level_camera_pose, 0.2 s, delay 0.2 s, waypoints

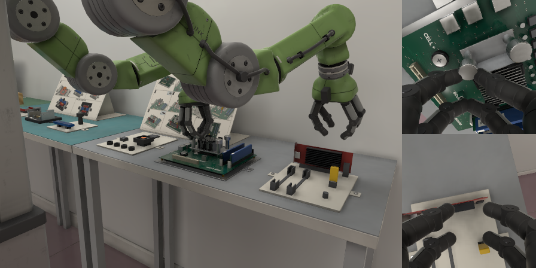R 339 173 739, 30 90 30, 71 0 -71, 30, tips 18 -23 147, 18 23 147, -18 23 147, -18 -23 147. L -7 237 903, 11 98 -18, 87 -1 49, 9, tips 20 11 144, 18 -13 146, -18 -5 146, -18 3 145. Base. Camera 1192, 0 25 97, 100 -1 0
R585543435530590530571500429030t500500500i500500500m500500500r500500500 L498559476511598482587499549009t500500500i500500500m500500500r500500500 B500500500

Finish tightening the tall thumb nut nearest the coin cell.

R584543435530591530570500428030t500499500i500501500 L497559477509598481591500542000t499468478i500548460m500546457r500454457
